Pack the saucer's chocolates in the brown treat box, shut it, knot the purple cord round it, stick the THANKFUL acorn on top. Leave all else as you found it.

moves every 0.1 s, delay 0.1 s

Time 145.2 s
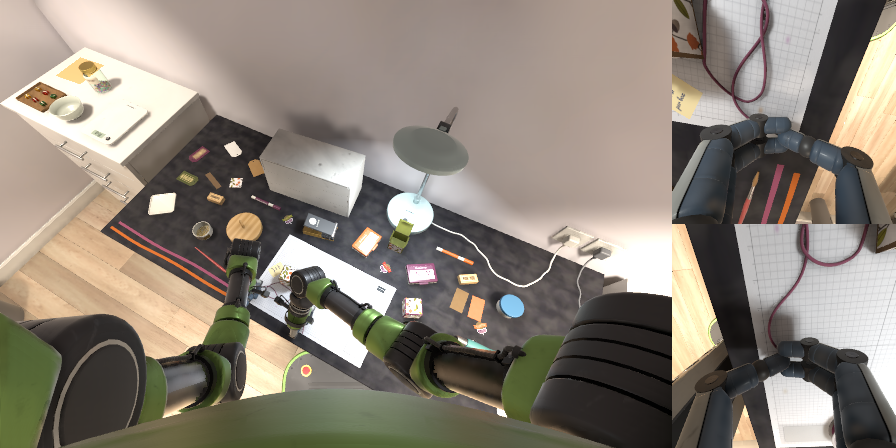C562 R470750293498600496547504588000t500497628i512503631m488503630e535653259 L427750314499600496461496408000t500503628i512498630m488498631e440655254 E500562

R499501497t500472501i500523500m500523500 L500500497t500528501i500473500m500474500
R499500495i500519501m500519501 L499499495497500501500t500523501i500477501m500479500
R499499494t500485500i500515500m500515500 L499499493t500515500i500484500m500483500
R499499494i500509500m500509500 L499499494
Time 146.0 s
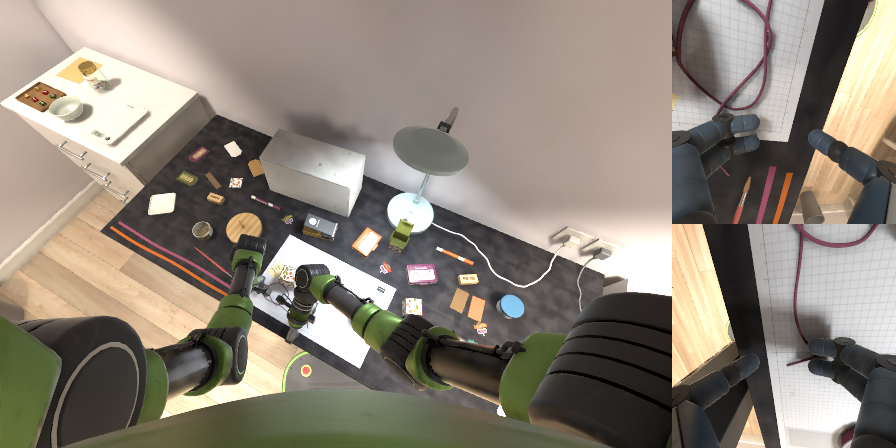C562 R469751291493599488546514588047t500467629i512531631m488531631e533652262 L426751311495599487461486409047t500533629i512469630m488469630e440654260 E500562

R498499495 L499499495
R498499495 L499499495
R499500496 L499499496
R499500496t500496505i500504505m500505505 L499499496t500504505i500495505m500496505
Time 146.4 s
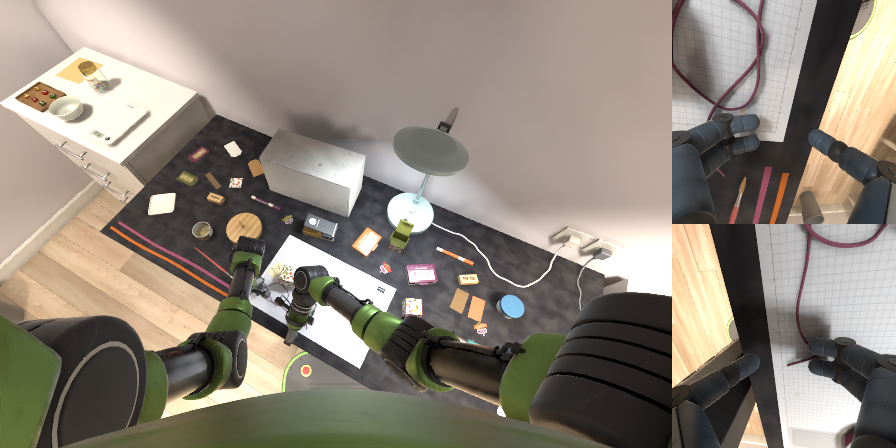C562 R468751289493599488546514588047t500467629i512531631m488531631e533652261 L425751310495599487461486409047t500533629i512469630m488468630e440654259 E500562

R499500496t500488516i500513516m500513516 L499500496t500512516i500491515m500491515
R499499496t500490515 L499499496i500493514m500493514
R499498495 L499498495
R499502494499500500500t500498503i500508505m500507505 L498500493i500491506m500492506
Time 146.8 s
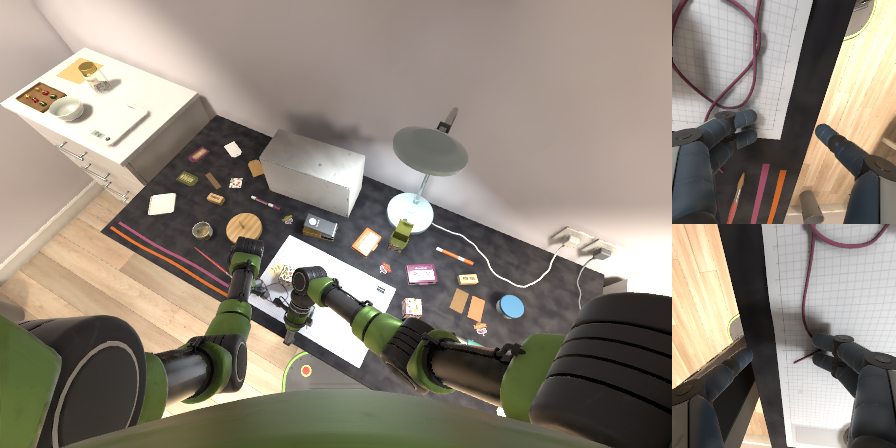C562 R467749289493599489547513588065t500456644i512538644m488538643e533652261 L425750309494599488461487409063t500544644i512463642m488464643e439655258 E500562

R499502493i500508504m500508504 L498501492i500490505m500490505
R498501493i500508503 L497500491i500490504m500490504
R498501492i500507502m500506502 L497500492i500491503m500491503
R498500492 L498500492m500492501
